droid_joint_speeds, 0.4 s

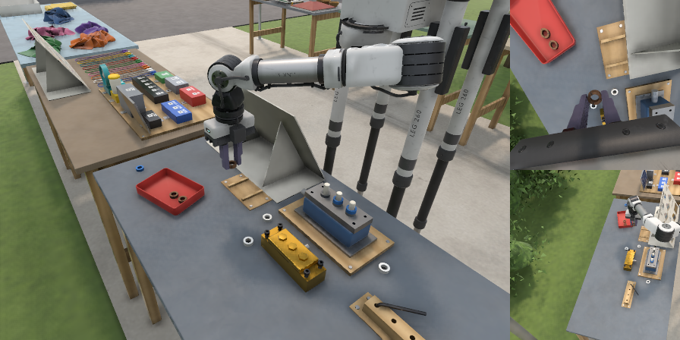R joints -58 108 92 116 75 81 34, 676 -1 168, -1 0 -100, -100 0 1, 24. Torso joints 677. Base. Camera 1037 599 639, -48 -66 -58, -81 58 0

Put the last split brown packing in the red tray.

[0.72, -0.21, 0.28, -0.59, 0.17, -0.08, -0.12, 0.85, 0.000, 0.000, 0.000, 0.000]
